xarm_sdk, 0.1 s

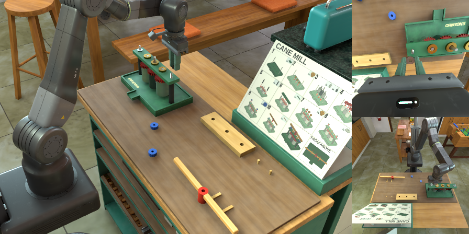R 621 136 212, 1 0 -100, 1 100 0, 23. Base. Camera -90 -961 1019, 43 65 -63, 84 -54 1
arm.set_servo_cartesian([621.3, 136.0, 211.6, 180.0, 0.5, 179.2])
arm.set_gripper_position(176)
base.move(0.0, 0.0, 0.0)

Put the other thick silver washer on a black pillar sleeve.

arm.set_servo_cartesian([612.4, 144.1, 198.8, 179.8, 0.0, 179.7])
arm.set_gripper_position(3)
base.move(0.0, 0.1, 0.0)
